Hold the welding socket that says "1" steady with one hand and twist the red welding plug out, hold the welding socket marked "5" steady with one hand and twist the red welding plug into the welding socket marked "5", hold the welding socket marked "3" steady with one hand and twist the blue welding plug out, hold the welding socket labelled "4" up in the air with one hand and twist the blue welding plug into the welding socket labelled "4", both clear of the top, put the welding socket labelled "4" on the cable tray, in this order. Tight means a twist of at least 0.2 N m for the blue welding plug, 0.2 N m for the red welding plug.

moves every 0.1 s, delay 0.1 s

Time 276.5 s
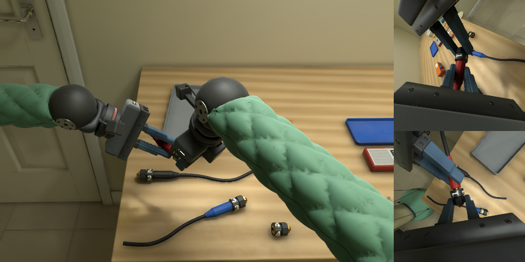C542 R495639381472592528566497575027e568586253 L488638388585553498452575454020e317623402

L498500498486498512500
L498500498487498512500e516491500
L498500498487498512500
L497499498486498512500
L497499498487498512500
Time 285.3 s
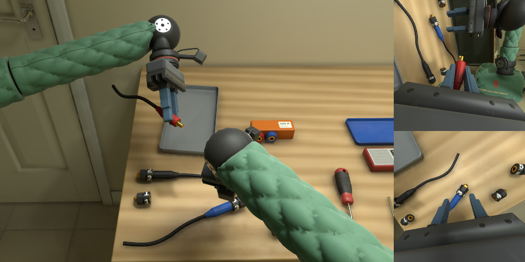C542 R523661377510593535597500474047e570597243 L486634405512554417463425445020e367615392

R545498491500469499500 L498498499
R544498491501469499500
R545498490501469500500
R546497490500469500500
R545497490500469499500
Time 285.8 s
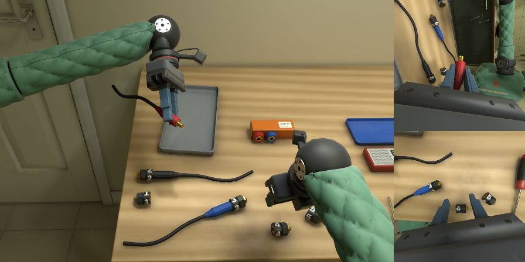C542 R549661373488593536595500532047e570619227 L486634405512554417463425445020e366615392

R542497491500471499500
R540497491500473499500
R531497492500479500500
R519498494500486500500
R508497496500493499500
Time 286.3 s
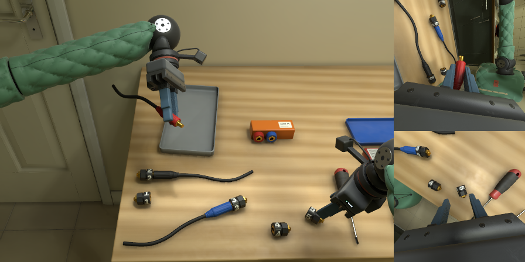C542 R572660368471592525567500575047e570617228 L486634405512554417463425445020e366615392

R501497498500498499500
hold
hold
hold
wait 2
R498498498
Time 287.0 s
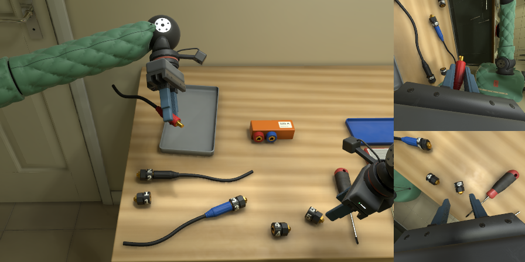C542 R574660368471593523562500579047e570616229 L486634405512554417463425445020e366615392

hold
hold
hold
R495510502500499500500
R491523506
R489531508500498500500
